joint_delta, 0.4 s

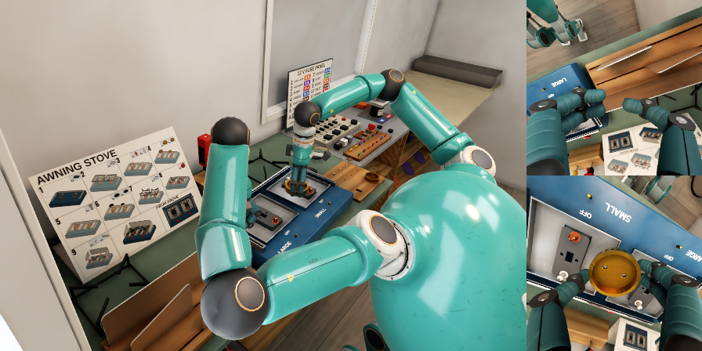R joints 147 36 -94 94 -62 79 133, 438 62 150, 1 0 -100, -66 75 0, 64, tips 0 -41 145, 12 40 146, -12 40 146. L joints 144 120 -83 125 -62 109 115, 331 391 224, 0 0 -100, 25 97 0, 20, tips 0 19 129, 12 -18 131, -12 -18 131. Torso joints 347. Base. Camera -137 725 752, 62 -56 -55, -64 -76 5

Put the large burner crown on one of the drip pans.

R501338515301505529465485t500518497i500485498m500485498 L500500500500501500500501t500500500i500500500m500500500 B500500500
